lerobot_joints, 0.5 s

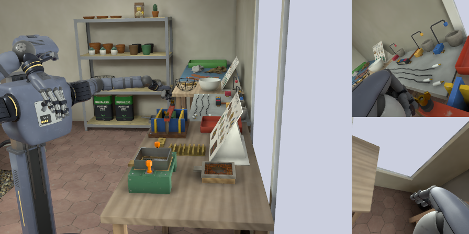R joints 115 52 -72 107 -94 101 -126, 491 -225 395, 0 0 -100, 100 0 0, 96, tips 15 -12 123, 21 106 124, 4 106 125, -13 107 122, -28 104 102. L joints 100 129 -96 84 48 -45 50, 153 877 149, 15 30 -94, -18 -93 -33, 0, tips 22 -44 80, 18 -43 123, 6 -43 75, -10 -41 66, -22 -39 59. Torso joints 677. Base. Camera 1484 -904 704, -56 78 -29, 81 58 -2
{"right_j1.pos": 115.4, "right_j2.pos": 52.1, "right_j3.pos": -71.7, "right_j4.pos": 107.4, "right_j5.pos": -94.1, "right_j6.pos": 100.8, "right_j7.pos": -126.2, "right_grip.pos": 100, "right_thumb_x.pos": 14.9, "right_thumb_y.pos": -12.0, "right_thumb_z.pos": 123.1, "right_index_x.pos": 21.1, "right_index_y.pos": 105.7, "right_index_z.pos": 124.2, "right_middle_x.pos": 4.0, "right_middle_y.pos": 106.3, "right_middle_z.pos": 125.3, "right_ring_x.pos": -12.5, "right_ring_y.pos": 106.7, "right_ring_z.pos": 121.6, "right_little_x.pos": -28.2, "right_little_y.pos": 104.4, "right_little_z.pos": 102.2, "left_j1.pos": 100.1, "left_j2.pos": 128.8, "left_j3.pos": -95.9, "left_j4.pos": 84.2, "left_j5.pos": 47.9, "left_j6.pos": -44.5, "left_j7.pos": 50.5, "left_grip.pos": 0, "left_thumb_x.pos": 21.5, "left_thumb_y.pos": -44.4, "left_thumb_z.pos": 80.2, "left_index_x.pos": 18.1, "left_index_y.pos": -43.1, "left_index_z.pos": 122.5, "left_middle_x.pos": 6.1, "left_middle_y.pos": -43.3, "left_middle_z.pos": 74.5, "left_ring_x.pos": -9.6, "left_ring_y.pos": -40.6, "left_ring_z.pos": 65.8, "left_little_x.pos": -22.5, "left_little_y.pos": -39.1, "left_little_z.pos": 59.2, "t1.pos": 677.0, "forward.pos": 0.0, "left.pos": 0.0, "turn_left.pos": 0.0}

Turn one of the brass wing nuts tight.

{"right_j1.pos": 115.4, "right_j2.pos": 52.2, "right_j3.pos": -71.7, "right_j4.pos": 107.3, "right_j5.pos": -94.1, "right_j6.pos": 100.7, "right_j7.pos": -126.3, "right_grip.pos": 100, "right_thumb_x.pos": 14.9, "right_thumb_y.pos": -12.0, "right_thumb_z.pos": 123.1, "right_index_x.pos": 21.1, "right_index_y.pos": 105.6, "right_index_z.pos": 124.3, "right_middle_x.pos": 3.9, "right_middle_y.pos": 106.3, "right_middle_z.pos": 125.3, "right_ring_x.pos": -12.6, "right_ring_y.pos": 106.7, "right_ring_z.pos": 121.6, "right_little_x.pos": -28.2, "right_little_y.pos": 104.3, "right_little_z.pos": 102.2, "left_j1.pos": 100.5, "left_j2.pos": 124.2, "left_j3.pos": -97.0, "left_j4.pos": 81.8, "left_j5.pos": 46.0, "left_j6.pos": -45.5, "left_j7.pos": 53.6, "left_grip.pos": 0, "left_thumb_x.pos": 21.5, "left_thumb_y.pos": -44.4, "left_thumb_z.pos": 80.1, "left_index_x.pos": 17.2, "left_index_y.pos": -49.0, "left_index_z.pos": 124.9, "left_middle_x.pos": 6.0, "left_middle_y.pos": -43.3, "left_middle_z.pos": 74.4, "left_ring_x.pos": -10.4, "left_ring_y.pos": -40.1, "left_ring_z.pos": 66.0, "left_little_x.pos": -22.5, "left_little_y.pos": -39.2, "left_little_z.pos": 59.2, "t1.pos": 677.0, "forward.pos": 0.0, "left.pos": 0.0, "turn_left.pos": 0.0}
